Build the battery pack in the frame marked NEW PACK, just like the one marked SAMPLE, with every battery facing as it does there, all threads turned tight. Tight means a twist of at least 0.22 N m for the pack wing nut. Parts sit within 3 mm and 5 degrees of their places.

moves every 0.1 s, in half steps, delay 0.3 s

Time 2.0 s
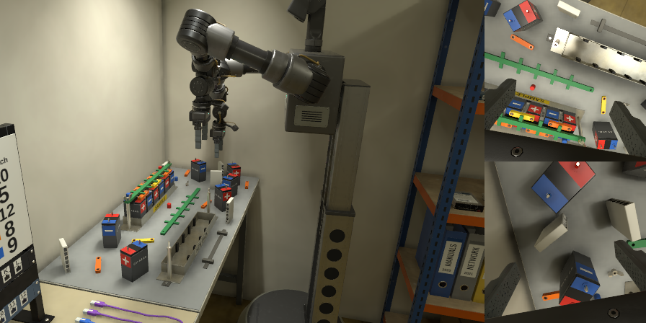C520 R475651694500600500491500400110e473539650 L464606587500600500491500400110e466505535

hold
R500492500
R498480500500502500500
R496460501500514500500e501460498
R492444500500530500500e503446503
R487438499500550500500e505436503
R481442498500568500500
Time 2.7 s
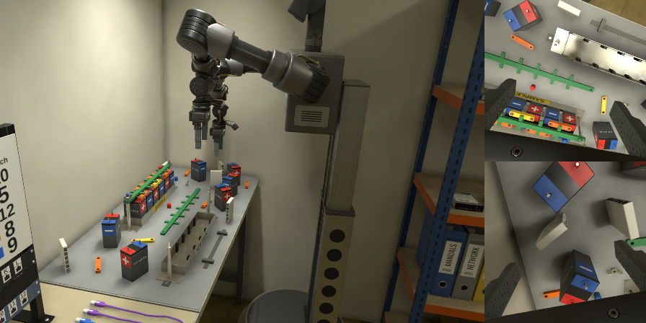C520 R474648694500600500488500401110e474536649 L464606587500600500491500400110e466505535

R477448499500578500500
R475452500500578500500
R480462501500566500500
R485472499500548500500
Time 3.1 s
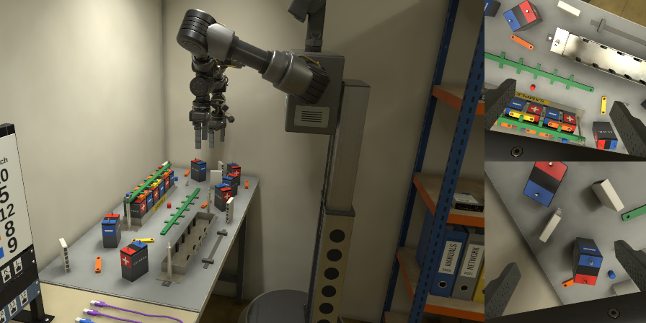C520 R471637694500600500450500413110e475525649 L464606587500600500491500400110e466505535

R492486500500528500500e502480510
Re501488504
hold
hold
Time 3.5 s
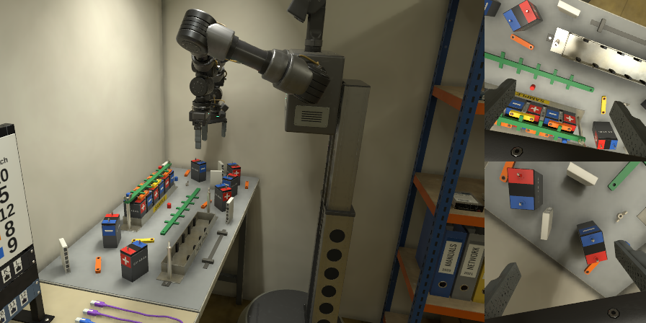C520 R468631694500600500424500435110e476519649 L464606587500600500491500400110e466505535

R500498500
Re500490510
Re501476522
Re501464539
Re501464541
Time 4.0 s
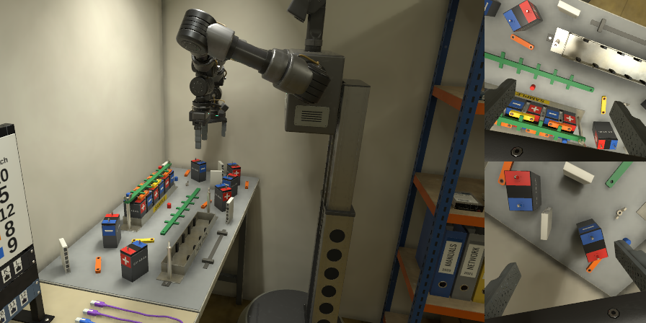C520 R468631694500600500423500436110e476518650 L464606587500600500491500400110e466505535

hold
hold
hold
hold
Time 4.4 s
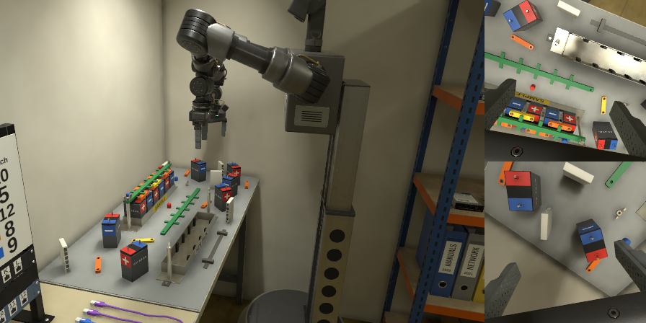C520 R468631694500600500423500436110e476513655 L464606587500600500491500400110e466505535

B500500501
B500500505
B500500513
B500500522
